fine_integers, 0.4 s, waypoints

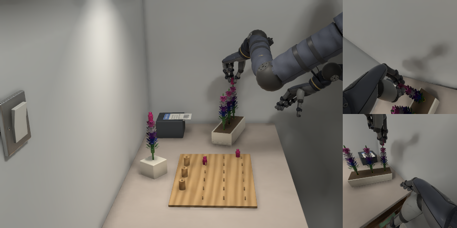R 335 -147 104, 34 37 -86, 78 -63 3, 96, tips 15 -12 123, 21 106 124, 4 106 125, -13 107 122, -28 104 102. L 557 -140 222, 14 -7 -99, -87 47 -16, 5, tips 15 -37 124, 23 -58 125, 5 -58 125, -10 -43 56, -22 -42 51. Camera 115 1602 652, 36 -88 -30, -93 -37 -5
33542,-14739,10373,-25733,-12365,-7111,9600,1496,-1207,12305,2111,10568,12423,395,10634,12532,-1255,10670,12162,-2816,10436,10223,55667,-14037,22224,-15618,26175,-2091,544,1489,-3737,12389,2349,-5779,12489,547,-5784,12531,-998,-4257,5578,-2171,-4229,5067

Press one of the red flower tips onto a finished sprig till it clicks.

33530,-14730,10399,-25749,-12343,-7116,9600,1492,-1200,12307,2112,10562,12425,393,10631,12533,-1256,10666,12164,-2816,10434,10224,56013,-13402,22871,-15619,26180,-2099,0,1489,-4836,12090,2199,-5029,12238,547,-5083,12233,-1013,-4280,5551,-2132,-4229,5065
